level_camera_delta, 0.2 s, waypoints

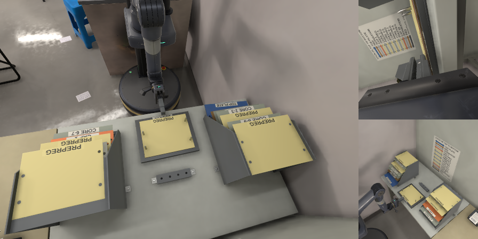R -19 755 422, 24 8 -97, -3 100 7, 12. Base. Camera 798, 7 89 45, 100 -8 0

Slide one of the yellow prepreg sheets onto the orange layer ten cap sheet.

R523474494499500500500
